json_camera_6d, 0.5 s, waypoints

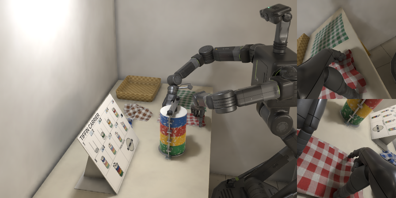R 140 106 1916, 0 90 44, -30 42 -86, 70, tips 16 -11 123, 16 105 123, 7 43 74, -10 41 65, -21 39 59. L 301 124 1878, 0 89 45, -9 45 -89, 96, tips 15 12 123, 21 -106 124, 4 -106 125, -13 -107 122, -28 -104 102. Base. Camera 954, 0 -90 -44
{"right": {"position": [0.140, 0.106, 1.916], "rotation": [0.954, 0.128, -0.273, -0.301, 0.416, -0.858], "gripper": 0.070, "thumb": [0.016, -0.011, 0.123], "index": [0.016, 0.105, 0.123], "middle": [0.007, 0.043, 0.074], "ring": [-0.010, 0.041, 0.065], "little": [-0.021, 0.039, 0.059]}, "left": {"position": [0.301, 0.124, 1.878], "rotation": [0.996, 0.039, -0.086, -0.094, 0.453, -0.887], "gripper": 0.096, "thumb": [0.015, 0.012, 0.123], "index": [0.021, -0.106, 0.124], "middle": [0.004, -0.106, 0.125], "ring": [-0.013, -0.107, 0.122], "little": [-0.028, -0.104, 0.102]}, "base": [0.000, 0.000, 0.000]}

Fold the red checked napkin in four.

{"right": {"position": [0.142, 0.071, 1.899], "rotation": [0.924, 0.166, -0.346, -0.384, 0.396, -0.834], "gripper": 0.071, "thumb": [0.015, -0.012, 0.122], "index": [0.016, 0.105, 0.124], "middle": [0.007, 0.044, 0.073], "ring": [-0.010, 0.041, 0.065], "little": [-0.021, 0.039, 0.059]}, "left": {"position": [0.302, 0.095, 1.862], "rotation": [0.997, 0.028, -0.072, -0.077, 0.446, -0.892], "gripper": 0.067, "thumb": [0.015, -0.005, 0.124], "index": [0.021, -0.085, 0.125], "middle": [0.004, -0.087, 0.125], "ring": [-0.012, -0.090, 0.121], "little": [-0.027, -0.093, 0.108]}, "base": [0.000, 0.000, 0.000]}
